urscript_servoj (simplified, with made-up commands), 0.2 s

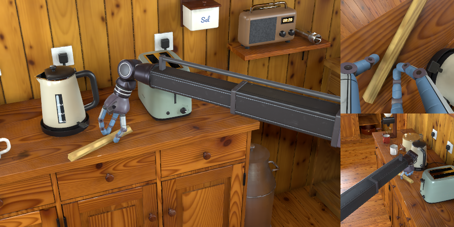R joints -82 275 274 19 -75 7, 122 1054 26, -28 30 -91, 33 92 21, 27, tips 0 -51 147, 7 3 148, -7 3 148. Torso joints 650. Camera -1017 245 857, 79 38 -48, 43 -90 -2
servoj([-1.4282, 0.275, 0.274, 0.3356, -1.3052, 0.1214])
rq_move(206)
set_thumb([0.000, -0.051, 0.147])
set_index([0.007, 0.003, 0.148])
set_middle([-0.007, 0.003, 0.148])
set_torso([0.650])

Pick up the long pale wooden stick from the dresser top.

servoj([-1.4286, 0.275, 0.273, 0.3349, -1.3030, 0.1209])
rq_move(237)
set_thumb([0.000, -0.046, 0.147])
set_index([0.004, 0.002, 0.147])
set_middle([-0.003, 0.002, 0.147])
